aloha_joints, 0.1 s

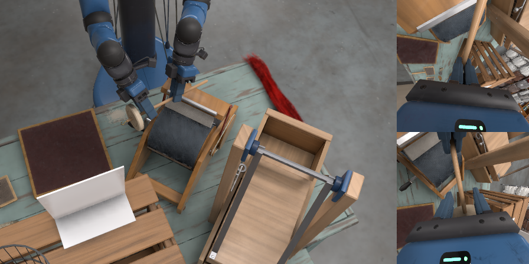R joints 1 24 106 21 -100 77, 634 -150 1050, 48 34 -81, 78 25 57, 46. L joints -26 28 100 4 -99 -50, 604 -52 1046, 42 -28 -86, 90 27 35, 8. Torso joints 706. Camera 1345 -327 2336, -41 21 -89, 31 95 8
[-0.447, 0.497, 1.750, 0.068, -1.721, -0.875, 0.09, 0.022, 0.420, 1.857, 0.361, -1.740, 1.342, 0.49, 0.706]

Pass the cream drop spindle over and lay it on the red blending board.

[-0.446, 0.497, 1.751, 0.069, -1.720, -0.874, 0.00, 0.022, 0.417, 1.859, 0.360, -1.740, 1.343, 0.07, 0.706]
